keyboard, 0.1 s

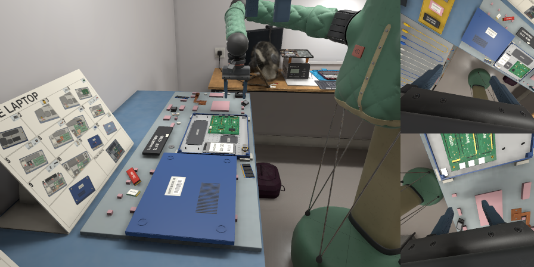R 142 380 1141, 0 100 -1, -99 0 13, 65. L 100 22 474, 0 100 0, -18 0 98, 110. Base. Camera 467, -1 44 90, 100 1 0

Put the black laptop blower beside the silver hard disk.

R> d6 r1 w24
